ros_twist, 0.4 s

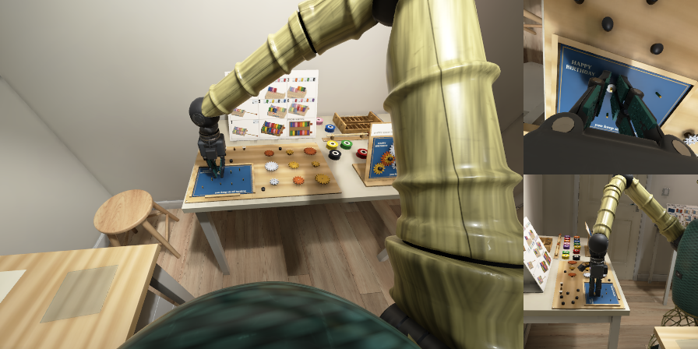R 655 54 828, 0 0 -100, -10 -99 0, 16. Camera 130 -15 1300, 70 -13 -70, -19 -98 0

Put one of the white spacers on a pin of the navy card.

twist: {linear: {x: 0.000, y: 0.000, z: 0.014}, angular: {x: 0.00, y: 0.00, z: 0.00}}
gripper: {position: 0.017}
